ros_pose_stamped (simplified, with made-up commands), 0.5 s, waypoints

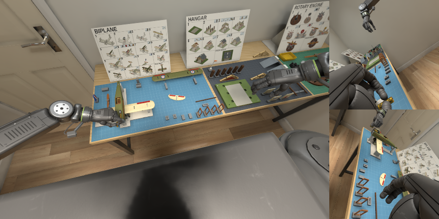R 301 -449 1045, -1 0 -100, 50 87 0, 50, tips 13 8 104, 20 70 105, 5 70 105, -8 34 55, -18 33 50. L 352 150 914, -14 -34 -93, -5 94 -33, 0, tips 15 -30 91, 16 -46 92, 6 -37 54, -8 -34 49, -18 -34 45. Base. Head -12 62. Camera 115 -15 1425, 46 -10 -88, -22 -98 0
right_pose: {position: {x: 0.3013, y: -0.4495, z: 1.0450}, orientation: {x: -0.259, y: -0.966, z: 0.002, w: 0.002}}
right_gripper: {position: 0.0499}
right_thumb: {thumb_x: 0.0126, thumb_y: 0.0078, thumb_z: 0.1042}
right_index: {index_x: 0.0197, index_y: 0.0701, index_z: 0.1053}
right_middle: {middle_x: 0.0049, middle_y: 0.0704, middle_z: 0.1049}
right_ring: {ring_x: -0.0080, ring_y: 0.0338, ring_z: 0.0555}
right_little: {little_x: -0.0180, little_y: 0.0329, little_z: 0.0499}
left_pose: {position: {x: 0.3517, y: 0.1503, z: 0.9143}, orientation: {x: 0.014, y: -0.982, z: 0.171, w: 0.076}}
left_gripper: {position: 0.0000}
left_thumb: {thumb_x: 0.0145, thumb_y: -0.0297, thumb_z: 0.0909}
left_index: {index_x: 0.0158, index_y: -0.0456, index_z: 0.0921}
left_middle: {middle_x: 0.0057, middle_y: -0.0371, middle_z: 0.0538}
left_ring: {ring_x: -0.0082, ring_y: -0.0341, ring_z: 0.0489}
left_little: {little_x: -0.0181, little_y: -0.0338, little_z: 0.0446}
base: {forward: 0.0000, left: 0.0000, turn_left: 0.000}
head: {pan: -0.217, tilt: 1.078}

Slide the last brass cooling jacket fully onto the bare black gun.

right_pose: {position: {x: 0.3013, y: -0.4494, z: 1.0451}, orientation: {x: -0.260, y: -0.965, z: 0.002, w: -0.001}}
right_gripper: {position: 0.0503}
right_thumb: {thumb_x: 0.0125, thumb_y: 0.0079, thumb_z: 0.1042}
right_index: {index_x: 0.0194, index_y: 0.0706, index_z: 0.1053}
right_middle: {middle_x: 0.0059, middle_y: 0.0705, middle_z: 0.1049}
right_ring: {ring_x: -0.0080, ring_y: 0.0338, ring_z: 0.0547}
right_little: {little_x: -0.0179, little_y: 0.0329, little_z: 0.0500}
left_pose: {position: {x: 0.3541, y: 0.1518, z: 0.9143}, orientation: {x: 0.037, y: -0.981, z: 0.168, w: 0.092}}
left_thumb: {thumb_x: 0.0153, thumb_y: -0.0347, thumb_z: 0.0886}
left_index: {index_x: 0.0166, index_y: -0.0410, index_z: 0.0896}
left_middle: {middle_x: 0.0056, middle_y: -0.0371, middle_z: 0.0537}
left_ring: {ring_x: -0.0083, ring_y: -0.0342, ring_z: 0.0487}
left_little: {little_x: -0.0179, little_y: -0.0338, little_z: 0.0446}
base: {forward: -0.0002, left: -0.0005, turn_left: 0.001}
head: {pan: -0.205, tilt: 1.074}
